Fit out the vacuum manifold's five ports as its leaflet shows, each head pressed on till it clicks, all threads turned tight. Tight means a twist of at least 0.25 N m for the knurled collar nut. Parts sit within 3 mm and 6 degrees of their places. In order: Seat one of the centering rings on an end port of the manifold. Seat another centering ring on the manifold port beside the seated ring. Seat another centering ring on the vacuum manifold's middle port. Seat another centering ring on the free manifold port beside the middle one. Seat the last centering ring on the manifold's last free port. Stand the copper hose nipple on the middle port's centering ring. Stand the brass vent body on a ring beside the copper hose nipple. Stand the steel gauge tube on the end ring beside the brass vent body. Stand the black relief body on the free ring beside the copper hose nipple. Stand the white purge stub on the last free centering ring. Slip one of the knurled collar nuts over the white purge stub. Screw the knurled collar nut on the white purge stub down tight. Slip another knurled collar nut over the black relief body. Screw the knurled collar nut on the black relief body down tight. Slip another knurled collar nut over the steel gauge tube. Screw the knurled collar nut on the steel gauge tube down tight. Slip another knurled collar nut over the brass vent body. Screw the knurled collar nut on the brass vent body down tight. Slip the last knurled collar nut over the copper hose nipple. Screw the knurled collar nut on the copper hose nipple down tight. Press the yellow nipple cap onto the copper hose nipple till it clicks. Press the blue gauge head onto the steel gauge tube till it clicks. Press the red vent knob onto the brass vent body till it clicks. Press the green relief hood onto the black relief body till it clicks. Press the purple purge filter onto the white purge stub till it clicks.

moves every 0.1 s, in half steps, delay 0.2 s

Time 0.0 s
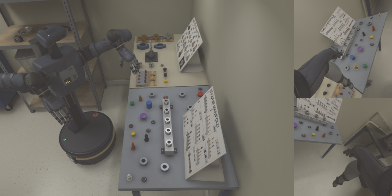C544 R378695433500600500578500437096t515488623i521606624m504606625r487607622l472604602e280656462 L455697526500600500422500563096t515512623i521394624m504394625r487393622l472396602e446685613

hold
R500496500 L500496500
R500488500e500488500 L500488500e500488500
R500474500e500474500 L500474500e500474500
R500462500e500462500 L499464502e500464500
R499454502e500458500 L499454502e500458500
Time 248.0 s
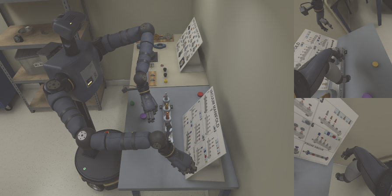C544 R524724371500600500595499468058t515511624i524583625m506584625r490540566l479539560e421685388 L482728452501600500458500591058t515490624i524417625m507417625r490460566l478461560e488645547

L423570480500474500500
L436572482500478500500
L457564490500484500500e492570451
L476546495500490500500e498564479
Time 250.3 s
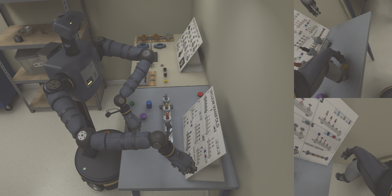C544 R524724371501600500595499468058t515511624i524583625m506584625r490540566l479539560e421685387 L460757446500600500435500576039t515481625i524426625m507426625r490460566l478461560e487677526

Lt500492498i500505499m500505499r500500499l500500499
Lt500500501i501502501m500502501r500500501l500500501
Lt500498500i500504500m500504500
Lt500499501i500503501m500504501
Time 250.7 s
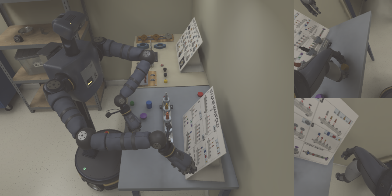C544 R524724371501600500595499468058t515511624i524583625m506584625r490540566l479539560e421685387 L460758446500600500435500576031t515475624i523429625m507429625r490460565l479461559e487677526

Lt500497500i500505500m500505500
Lt500497500i500505500m500505500
Lt500496500i500506500m500505500
Lt500499500i500505500m500505500
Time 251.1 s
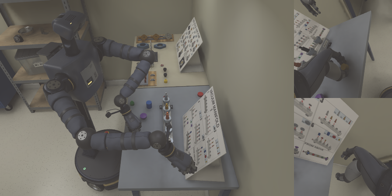C544 R524724371501600500595499468058t515511624i524583625m506584625r490540566l479539560e421685388 L460758446500600500435500576023t515472624i524434626m507435625r490460566l479461560e487677526

Li500501500m500501500
Lt501489497i499505498m499505498r500500498l500500498
Lt502477492i498509496m499509495r500500497
L500498500t503471489i498513495m499513494r500500497l501500497
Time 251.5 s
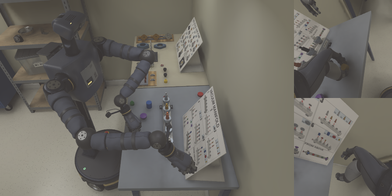C544 R524724371501600500595499468058t515511624i524583625m506584625r490540566l479539560e421685388 L460758446500600500435500576019t515472625i524438626m507438626r490460566l479461560e487677526

L500484500t502473490r500500497
L504464501i498514495m500513494r500500497l501499497
L518444506r500500497
L530428510r500500497l500500498e512442531
